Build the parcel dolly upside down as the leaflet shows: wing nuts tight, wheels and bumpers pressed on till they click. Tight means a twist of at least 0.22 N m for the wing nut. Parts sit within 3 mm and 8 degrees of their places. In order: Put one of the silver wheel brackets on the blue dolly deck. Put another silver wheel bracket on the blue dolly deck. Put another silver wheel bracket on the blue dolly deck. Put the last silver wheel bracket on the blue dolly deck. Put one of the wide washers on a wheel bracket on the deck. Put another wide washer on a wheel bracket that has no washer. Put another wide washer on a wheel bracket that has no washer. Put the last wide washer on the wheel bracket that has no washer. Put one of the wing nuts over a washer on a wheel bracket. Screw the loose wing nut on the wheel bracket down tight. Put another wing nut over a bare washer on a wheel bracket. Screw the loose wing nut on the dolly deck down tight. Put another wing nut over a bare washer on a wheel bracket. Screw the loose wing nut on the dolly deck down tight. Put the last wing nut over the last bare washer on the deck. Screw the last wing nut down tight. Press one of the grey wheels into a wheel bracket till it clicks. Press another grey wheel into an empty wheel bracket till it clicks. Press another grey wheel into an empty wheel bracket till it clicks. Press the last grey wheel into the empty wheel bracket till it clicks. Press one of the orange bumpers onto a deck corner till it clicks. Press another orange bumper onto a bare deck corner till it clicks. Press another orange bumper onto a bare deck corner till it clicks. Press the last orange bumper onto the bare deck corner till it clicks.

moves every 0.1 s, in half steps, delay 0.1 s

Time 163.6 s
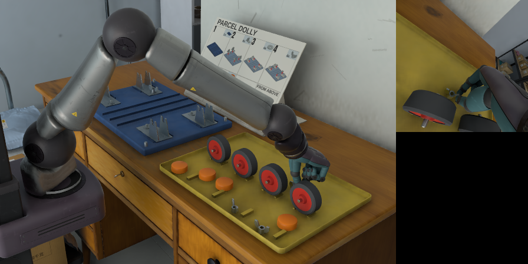C526 R562659499500600500583500556000t515541624i517554626m506544566r490540558l479540553e467560475

R495448503m500501498r499501498
R488416515500496500500
R480394530500492500500
R466388554500486500500m500501499r500502499l500501499
R454394574502480500500
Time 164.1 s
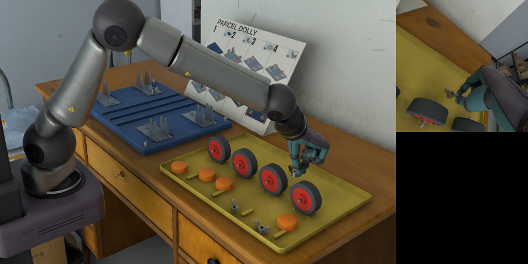C526 R560646502500600500581500558000t515541624i517554626m506545563r490541556l478541551e462556478

R441412595502476500500
R433428606502472500500
R428444615502470500500
R425458619502468500500
R425470621504468501500
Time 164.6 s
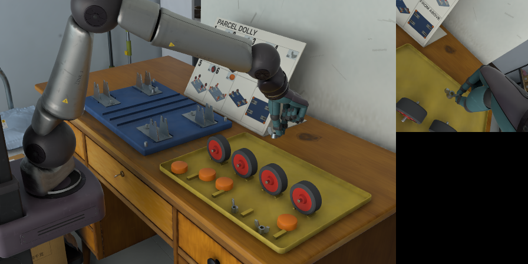C526 R549630522500600501570499572000t515541624i517554626m506546563r490543556l478542550e451549484

R425480625504466501500
R425486625504466501500
R423492625502466500500
R423496625502468500500
R423498625502468500500
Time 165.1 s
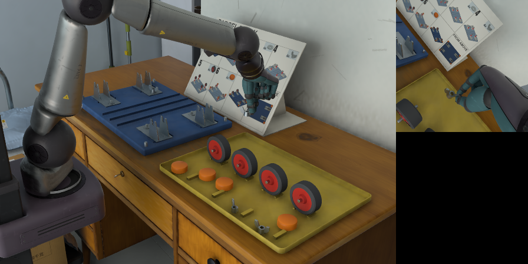C526 R534627546500600502552498586000t515541624i517554626m506546563r490543556l478542550e446546488

R423500625504466501500
R425500625504466501500
R425504625504466501500
R425508625504468501500
R425514623504468501500t503511497
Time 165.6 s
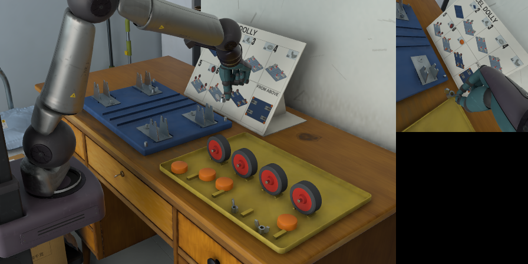C526 R519627572499600504531497595000t515541624i517554626m506546563r490543556l478542550e447546493

R425522623502468500500
R425532621502468500500
R428546617502470500500
R435564604504472501500
R446578590504476501500
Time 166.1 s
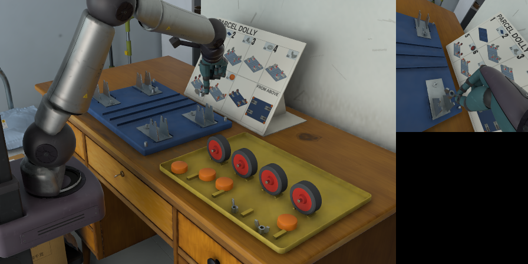C526 R505634596497600504510496599000t515540625i517554626m506546563r490543556l478542550e455550501

R459582561502482500500
R475576537
R488552516
R493528505
hold
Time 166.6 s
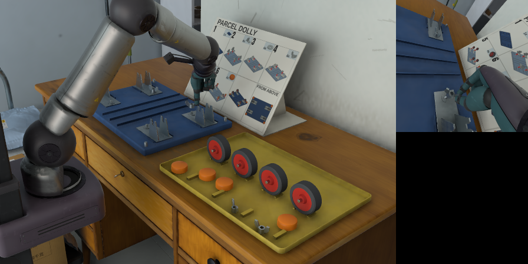C526 R499648607496600505500495600000t515540625i517554626m506546563r490543556l478542550e465556508

R498502500
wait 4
R500498498
R501498496
hold
hold
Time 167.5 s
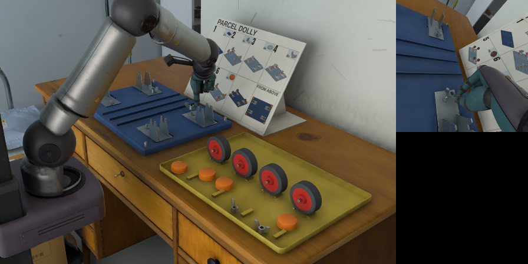C526 R499649607497600505500495600000t515540625i517554626m506546563r490543556l478542550e465557509

R500498498
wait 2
R500500498
R500504498
R501508496500500498500
R499512496
R498514498
